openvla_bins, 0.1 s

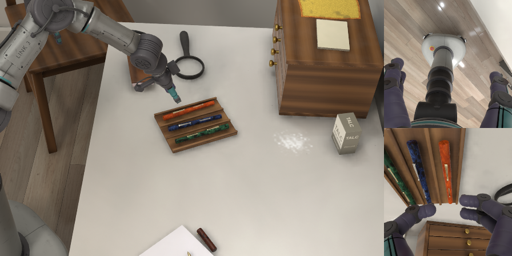R -42 -79 1532, 33 50 80, -43 -67 60, 21, tips 0 -17 84, 8 16 84, -8 16 85. L -336 -226 1474, -3 68 73, 68 55 -48, 83, tips 0 50 96, 8 -49 97, -8 -49 97. Camera 1156, 3 -68 -73

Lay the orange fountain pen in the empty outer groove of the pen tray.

120 125 118 124 120 135 64 128 128 128 128 128 128 128 128 128 128 128 128 128 128 128 255 128 128 128 128 128 128 128 128 128
